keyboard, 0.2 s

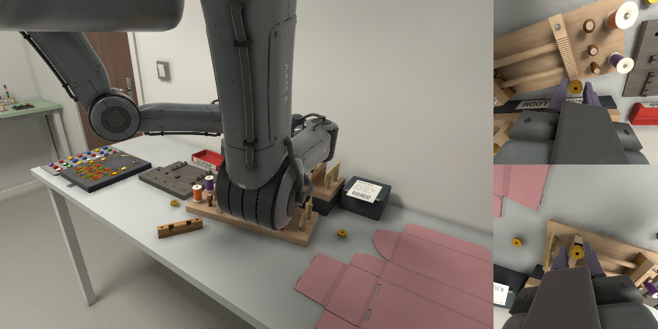R 101 409 623, 0 100 0, -100 0 -6, 33. L -30 409 792, 0 100 0, -63 0 78, 33. Base. Camera 503, 0 42 91, 100 -1 0

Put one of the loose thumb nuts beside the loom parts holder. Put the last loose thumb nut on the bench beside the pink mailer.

R> e2 z7 L> s1 e2 z7
